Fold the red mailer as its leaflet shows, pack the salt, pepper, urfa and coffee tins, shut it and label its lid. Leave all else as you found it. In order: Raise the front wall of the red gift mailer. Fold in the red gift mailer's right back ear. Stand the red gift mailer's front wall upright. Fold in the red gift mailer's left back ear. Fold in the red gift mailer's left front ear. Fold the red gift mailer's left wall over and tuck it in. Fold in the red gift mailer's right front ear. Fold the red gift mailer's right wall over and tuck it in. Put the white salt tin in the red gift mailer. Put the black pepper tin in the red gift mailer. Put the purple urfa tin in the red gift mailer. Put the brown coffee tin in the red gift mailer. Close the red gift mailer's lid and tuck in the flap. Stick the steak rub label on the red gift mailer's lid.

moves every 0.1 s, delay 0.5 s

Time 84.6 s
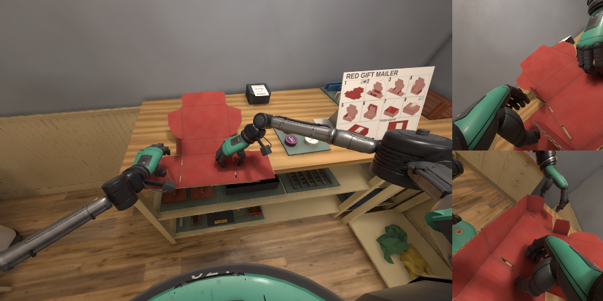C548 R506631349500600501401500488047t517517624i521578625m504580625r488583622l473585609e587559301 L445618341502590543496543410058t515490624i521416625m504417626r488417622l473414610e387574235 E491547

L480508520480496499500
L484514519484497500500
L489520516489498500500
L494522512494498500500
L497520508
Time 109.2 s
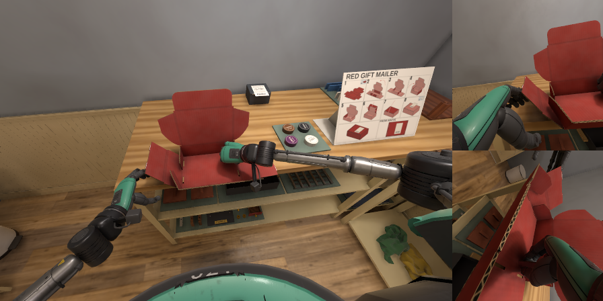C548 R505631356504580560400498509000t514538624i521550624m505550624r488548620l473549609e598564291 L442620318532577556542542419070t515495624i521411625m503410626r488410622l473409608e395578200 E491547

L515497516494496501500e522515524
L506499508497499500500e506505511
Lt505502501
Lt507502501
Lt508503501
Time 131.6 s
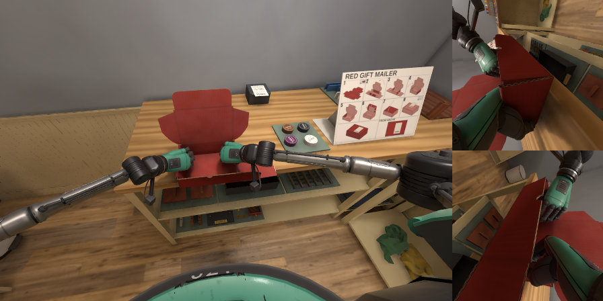C548 R505631357504580560400498509000t514539624i521551624m505550624r488549620l473549609e597564292 L457630353485566574401494486016t512469624i521436625m505441625r487442621l472440610e390569255 E491547

Lt500498500
L499501499498500498500t500499500i500499500
Lt500498500i500499500m500505498
R501514498 Lt500496499i500501500l500501500
L500502501499500501500t500497500i500501500m500504499
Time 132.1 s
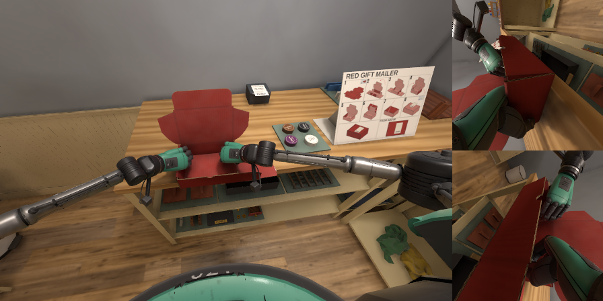C548 R505631356504580560400498509000t514539624i521551624m505550624r488549620l473549609e598564291 L456628352488566575401497487012t515465623i521436625m504440625r487442621l472440610e388566253 E491547

L501502501499500504500t500499500m500501500l501500500
L503502501499500508500t500501500i500499500m500499500r500499500l500499500
L504502501498500513500t501502500i500498500m500498500r500498500l500498500
L505501502498499515500t501502500i500497500m500498500r500497500l500497500
L504501503498499516500t501502500i500497500m500497500r500497500l500496500
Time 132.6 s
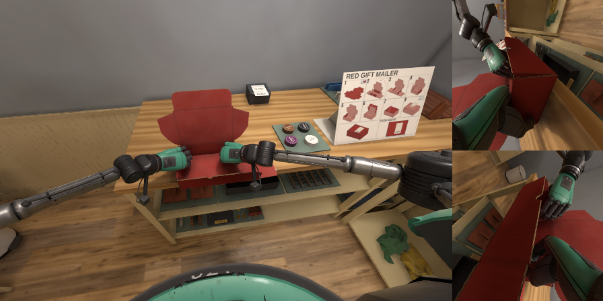C548 R505631356504580559400498509000t514539624i521551624m505550624r488549620l473549609e598564291 L456628351491569572401501487012t514465624i521437625m504440626r487441621l472441610e387563255 E491547

L504501503498499514500t500505499i500494500m500493499r500493500l500492500
L503500502499500509500t501508499i500491500m500492499r500491500l501491500
Lt501508499i500491500l500491500
Lt501506500i500493500
Lt501502500i500497500m500503500r500503500l499504500
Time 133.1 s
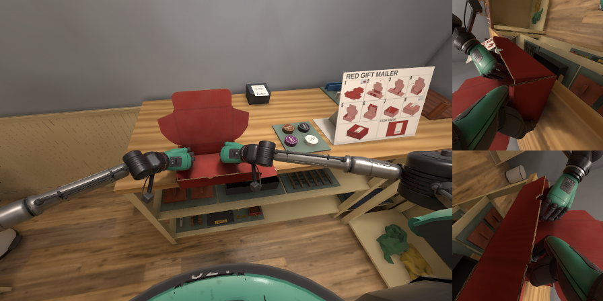C548 R505631356504580559400498509000t514539624i521551624m505550624r488549620l473549609e598564291 L457628351478568570403482487019t514469625i521434625m504438626r487439621l473439610e389565257 E491547

Lm500505500r500505500l500504500
Ll500505499
Lt500492499i500504500m500501499r500498500l500498499
Lt502475494i500512499m500504498l500497500
Lt503463487i500520496m500509496
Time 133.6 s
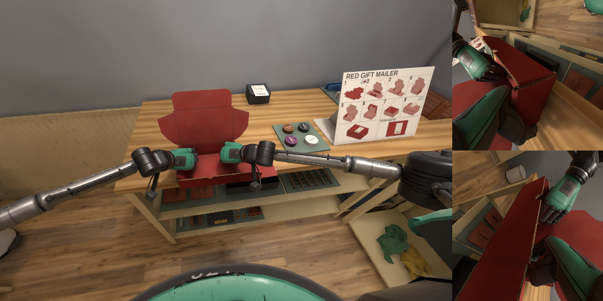C548 R505631356504580559400498509000t514539624i521551624m505550624r488549620l473549609e598564291 L458628351471566569405471487038t515479624i521422625m504430625r487430621l473427610e392566260 E491547

Lt504468486i500520495m500509497
Lt504469486i500517495m500510498r500501500l500501500
Lt504471486m501508498r500506500l500506500
Lt504471486i499510497m501507499r500508500l500508500
Lt504469484i499511496m500507498r500507500l500507500
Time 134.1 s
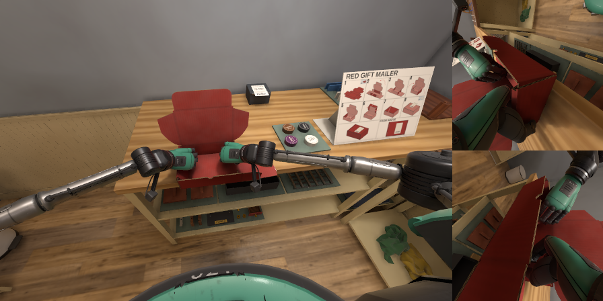C548 R505631356504580559400498509000t514539624i521551624m505550624r488549620l473549609e598564291 L457628351471566569405471487022t516468622i521429625m504435624r487431621l472429609e392566260 E491547

Li499512496m500508497r500505500l500505500
Lt504468483m500508497
hold
L505502501500501496500m501508496
L503502501500501492500t504467482i500510496
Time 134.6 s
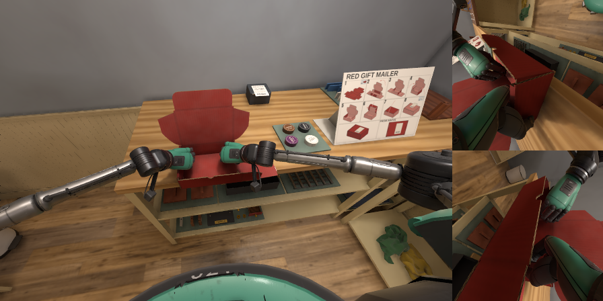C548 R505631356504580560400499509000t514538624i521551624m505550624r488548620l473549609e598564291 L456628351470566569405471487004t516462621i521441622m505444623r487438621l472436609e392566260 E491547

L502502501500501490500
L501502501501500490500m500509495
L501502501501500489500t504469483m500510495
L501502501501501489500i500511496m500511494
L501502501501501490500
L501502502501500490500
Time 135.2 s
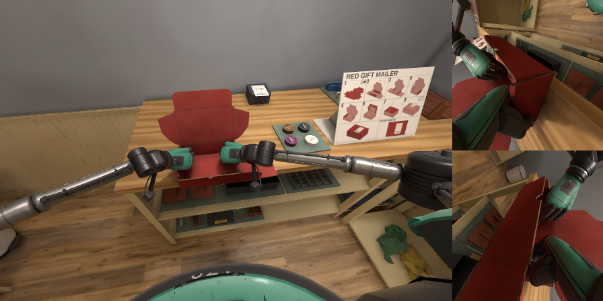C548 R505631356504580560400498509000t514539624i521551624m505550624r488548620l473549609e598564291 L456628351473567569404475487004t516462622i520442623m505444623r487441621l472439609e391566259 E491547

L501502502500500490500t505471484m501513493
L501501502500500492500t506471485m501514493r501506498
L501501502500500495500
hold
hold
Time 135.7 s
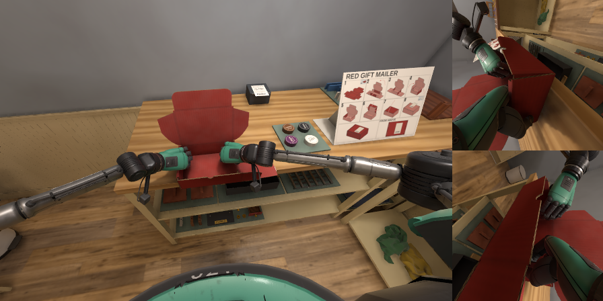C548 R505631356504580559400498509000t514539624i521551624m505550624r488548620l473549609e598564291 L455628351486569571401493487003t514460621i520441623m504442624r487441621l472439609e388564255 E491547

L503501504504500506500t506474487i500508497
L503501507508500511500t505481492i500504499m501512494r500505498
L502502509511500509500t504489496i500499500m500510495r500503499
L501504510512500505500t502493498i500497500m500508495r500501500
L500508508509500502500t500496499i500496501m500506497
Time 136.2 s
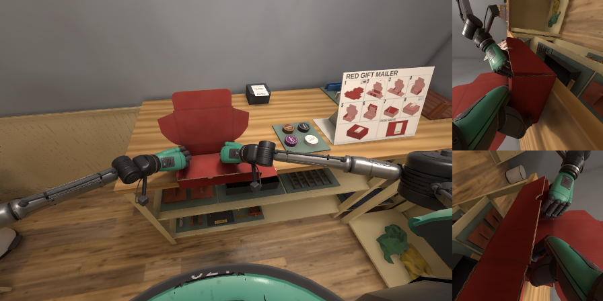C548 R505631356504580559400498509000t514539624i521551624m505550624r488549620l473549609e598564291 L455628351493569572401503487003t514460621i520442623m504442624r487441622l472439609e386562255 E491547

L499512506t497497499i500498500m500504498r500499500
L498516506t498494498i500499500m500500501
R500515498 L497518505t498494498i500499500m500499502
L496520505t499494499m500498502
L496521505t499494499i500498501
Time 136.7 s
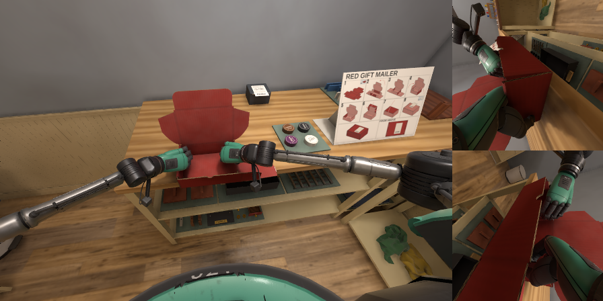C548 R505631356504580560400498509000t514539624i521551624m505550624r488548620l473549609e598564291 L456627353486559579401493487005t518462622i521440623m504443623r487443621l472439609e389569252 E491547

L496521505t500494499
hold
Lt501494498
hold
hold
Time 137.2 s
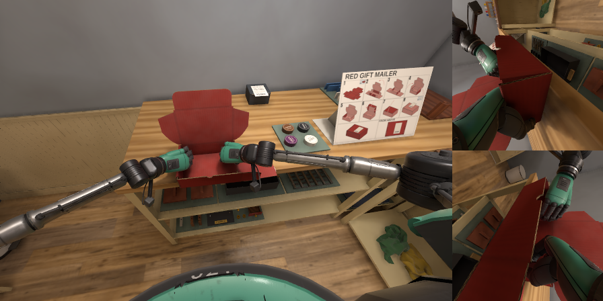C548 R505631357504580560400498509000t514539624i521551624m505550624r488549620l473549609e597564292 L456628354485559579401494487011t516466624i521437624m504444624r487442621l472439609e390570253 E491547

L499502504500500500500
hold
R501515498 Lt502493499l500501500
L500503502t500494499m500502500
hold
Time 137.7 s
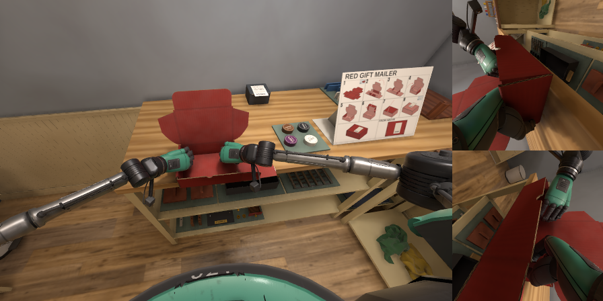C548 R504631357504580560400498509000t514539624i521551624m505550624r488549620l473549609e597564292 L457629354485561578401493486014t514469624i521436625m504443624r487442621l472439609e390570254 E491547

L499505502
L499511502
L499516502t499494498
L498516502m500501499
Lt501492498
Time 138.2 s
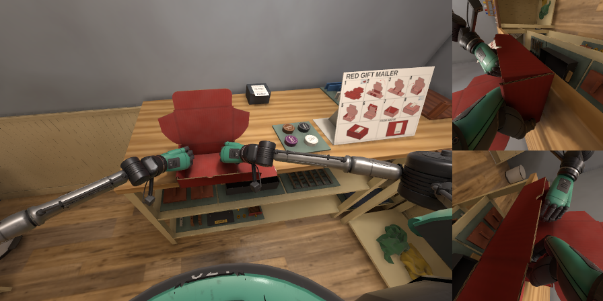C548 R505631356504580560400498509000t514539624i521551624m505550624r488548620l473549609e598564291 L457628353485562577401493486014t516467624i521436625m504442625r487442621l472440609e390569253 E491547

hold
hold
L497517502
L497520503
L496521502
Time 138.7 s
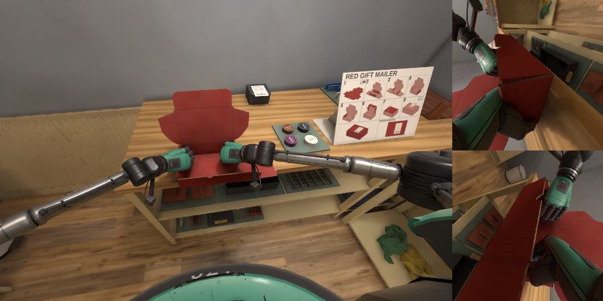C548 R505631357504580560400498509000t514539624i521551624m505550624r488549620l473549609e597564292 L457630354485563576401494486015t514469624i521436625m504443625r487442621l472440609e390570254 E491547

hold
L496520503
hold
L496519503
hold
hold
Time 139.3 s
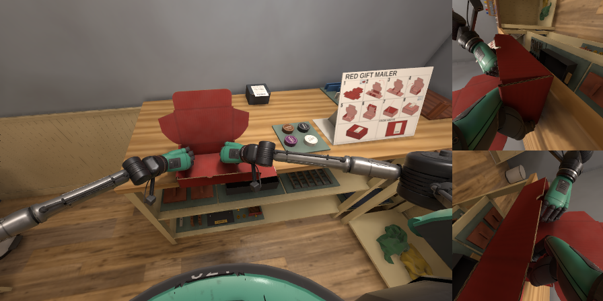C548 R505631357504580560400498509000t514539624i521551624m505550624r488549620l473549609e597564292 L457630354485564575401493486015t513470624i521436625m504443624r487442621l472440609e390569256 E491547

hold
hold
L495519503
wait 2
L494507503509502501500
L494497502512502501500
L495495501508502498500
L496498498500502495500t499493498
L497500496494501493500i500501500m500504499
R501514498 L498500495492501493500t499496499
Lt500498499l500501500
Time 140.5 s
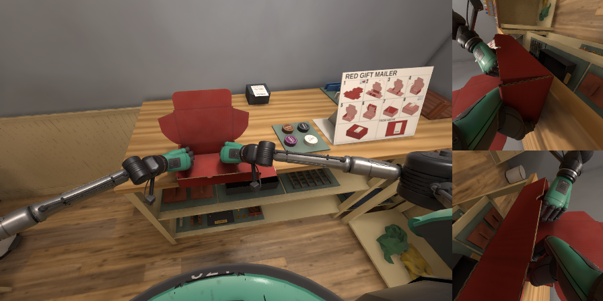C548 R504631356504580560400498509000t514539624i521551624m505550624r488549620l473549609e597564292 L457630353485564575401493486015t513469624i521436625m504442625r487442621l472440609e390568255 E491547

L499501499498500498500t501498500i500499500m501505498
Li500499500
Lt501497500i500501500
L499501501t501492498i500503499m500507497r500502500
Lt502480492i500510497m500510495r501503499
